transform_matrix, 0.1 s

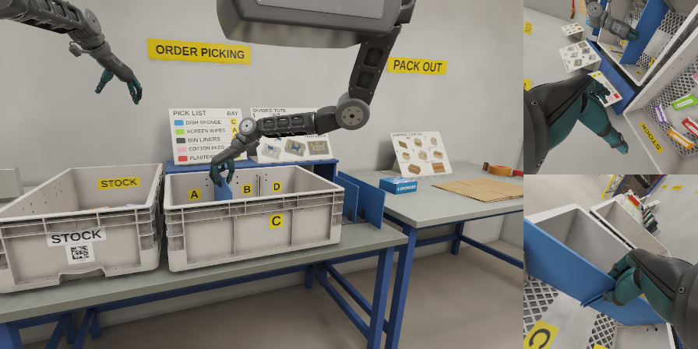R 389 114 217, 6 3 -100, 1 100 3, 10, tips 15 32 124, 24 57 125, 6 58 125, -10 43 56. L 499 444 525, 58 26 -77, -8 96 26, 96, tips 15 12 123, 21 -106 124, 4 -106 125, -13 -107 122. Base. Camera -553 257 497, 92 -29 -25, -30 -95 1
right matrix: -0.998 0.006 0.060 0.389 0.008 0.999 0.033 0.114 -0.060 0.033 -0.998 0.217; gripper: 0.010; thumb: 0.015 0.032 0.124; index: 0.024 0.057 0.125; middle: 0.006 0.058 0.125; ring: -0.010 0.043 0.056
left matrix: -0.809 -0.078 0.582 0.499 0.091 0.962 0.256 0.444 -0.580 0.261 -0.772 0.525; gripper: 0.096; thumb: 0.015 0.012 0.123; index: 0.021 -0.106 0.124; middle: 0.004 -0.106 0.125; ring: -0.013 -0.107 0.122
base: 0.000 0.000 0.000

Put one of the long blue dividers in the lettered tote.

right matrix: -0.998 0.007 0.063 0.389 0.009 0.999 0.034 0.114 -0.062 0.035 -0.997 0.183; gripper: 0.000; thumb: 0.017 0.042 0.122; index: 0.023 0.050 0.124; middle: 0.006 0.055 0.123; ring: -0.010 0.042 0.056
left matrix: -0.809 -0.078 0.582 0.499 0.091 0.962 0.256 0.444 -0.580 0.260 -0.772 0.525
